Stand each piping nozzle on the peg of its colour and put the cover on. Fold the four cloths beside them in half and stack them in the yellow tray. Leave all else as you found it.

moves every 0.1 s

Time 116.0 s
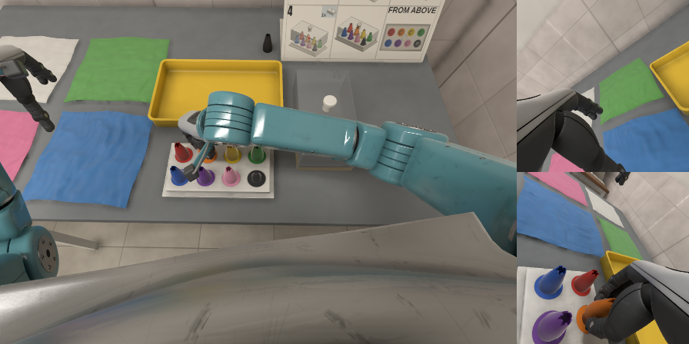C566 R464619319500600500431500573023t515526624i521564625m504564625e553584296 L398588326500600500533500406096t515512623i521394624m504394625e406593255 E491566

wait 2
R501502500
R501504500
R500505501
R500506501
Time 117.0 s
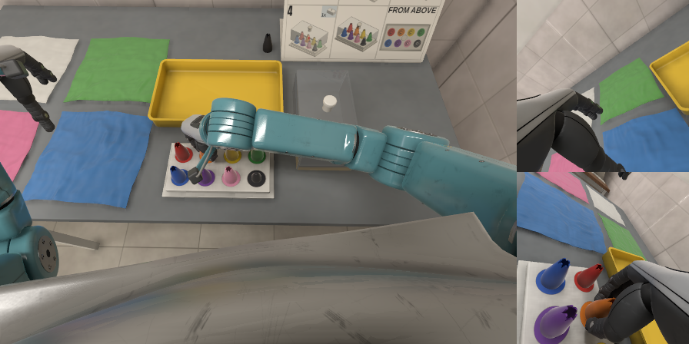C566 R465622319500600500431500573023t515526624i521564625m504564625e554585295 L398588326500600500533500406096t515512623i521394624m504394625e406593255 E491566

R500506501500499501500
hold
R500501500
hold
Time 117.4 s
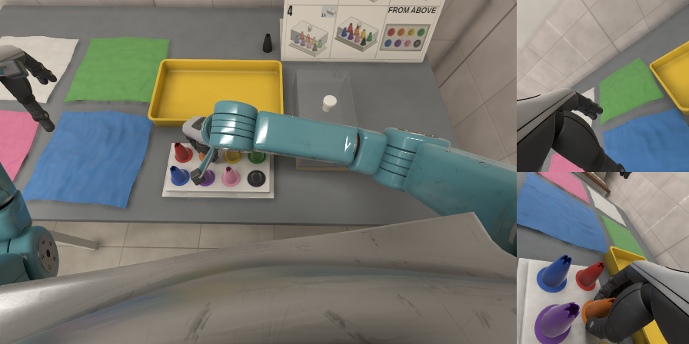C566 R465624319499600500431499572023t515526624i521564625m504563625e554586295 L398588326500600500533500406096t515512623i521394624m504394625e406593256 E491566

Rt500508499i500495499m501497499
Rt500505499i500497499m501498499
Rt500502500i500499500m500499500
Rt500500499i500501500m499500500
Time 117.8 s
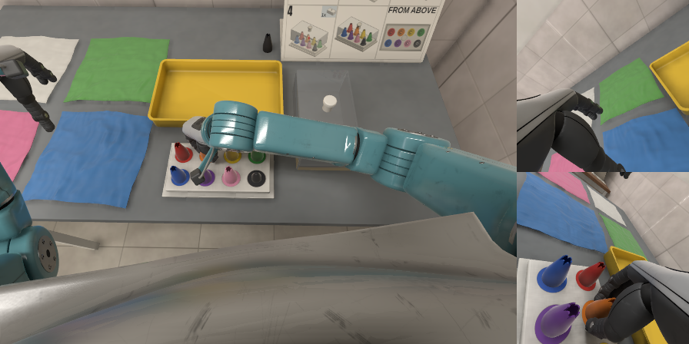C566 R465624319499600500431499572024t515525624i521564625m504564625e554586295 L398588326500600500533500406096t515512623i521394624m504394625e406593255 E491566

Rt500499500m499501500
Rt500498500i500502500m500502500
Rt500498500i500502500m500503500
Rt500496500i500505500m500505500
